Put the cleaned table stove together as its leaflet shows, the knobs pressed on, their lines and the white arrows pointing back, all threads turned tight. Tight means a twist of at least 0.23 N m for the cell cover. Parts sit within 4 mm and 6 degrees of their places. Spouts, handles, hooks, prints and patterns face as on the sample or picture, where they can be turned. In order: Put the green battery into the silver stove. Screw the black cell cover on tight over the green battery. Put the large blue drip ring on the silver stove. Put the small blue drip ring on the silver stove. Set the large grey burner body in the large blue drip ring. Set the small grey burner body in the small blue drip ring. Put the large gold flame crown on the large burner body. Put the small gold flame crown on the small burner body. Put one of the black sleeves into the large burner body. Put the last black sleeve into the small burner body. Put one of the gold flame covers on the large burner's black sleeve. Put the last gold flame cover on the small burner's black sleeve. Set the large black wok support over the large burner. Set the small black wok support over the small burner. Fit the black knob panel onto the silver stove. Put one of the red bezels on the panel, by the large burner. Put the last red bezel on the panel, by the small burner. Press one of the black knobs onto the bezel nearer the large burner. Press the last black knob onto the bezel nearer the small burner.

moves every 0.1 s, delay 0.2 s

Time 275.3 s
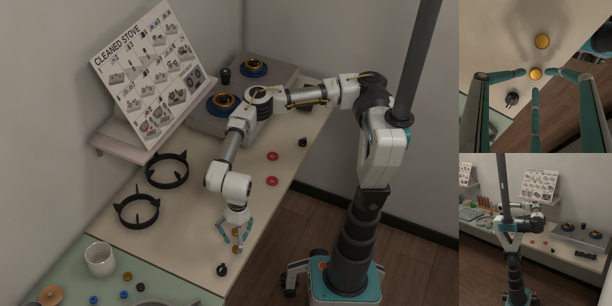C545 R507848491499600500594501467044t500471699i525514700m475514699e527767578

R501514499
hold
hold
hold
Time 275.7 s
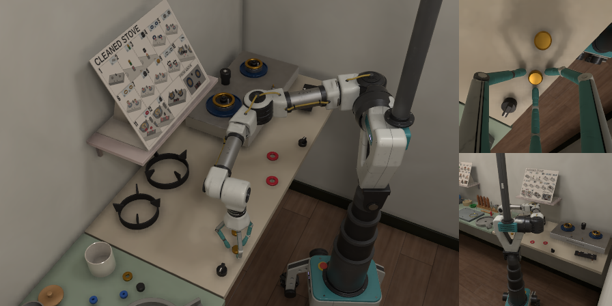C545 R507855491501600500594500467044t500471699i525514700m475514699e527771577

Rt500504500i496498500m504498500
hold
Rt500504500m504498500
Rt500504500i496498500m504498500
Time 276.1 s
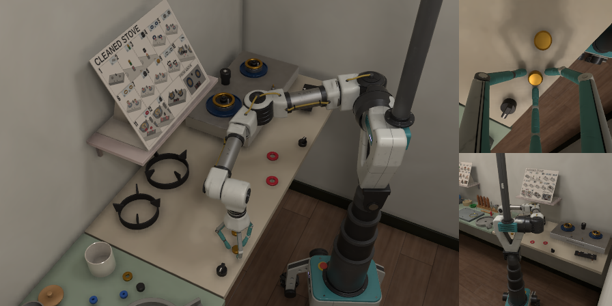C545 R507855491501600500594499467040t500474699i524514699m477513699e527771577

Rt500504500i496498500
Rt500504500i496498500m504498500
Rt500504500i496498500
Rt500504500i496498500m504498500
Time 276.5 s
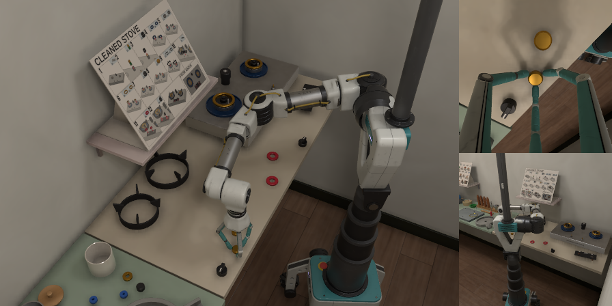C545 R507855491501600500594499467031t500478699i520512699m481511699e527771577

Rt500501500i500499500m500499500
Rt500504498i495497498m506496498
Rt500508497i489494496m511493496
Rt500511496i486492495m514492495
R501496500
R501487500t500509498
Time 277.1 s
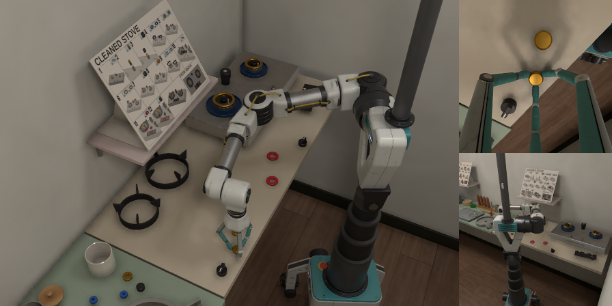C545 R507855491500600500594500467027t500481699i518511699m483510699e527771577

R505475506
R512465517
R520464533
R526470548
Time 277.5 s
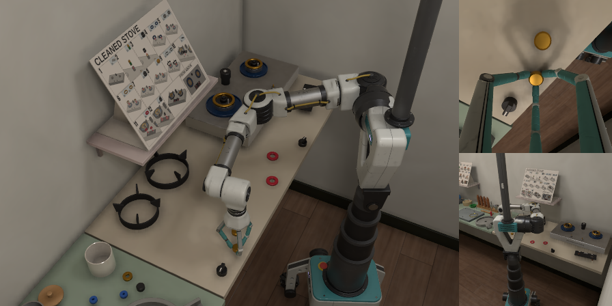C545 R507852492500600500594500467026t500481699i518511699m483510699e527769578

R530478558
R530483563
R529486565
R528487566
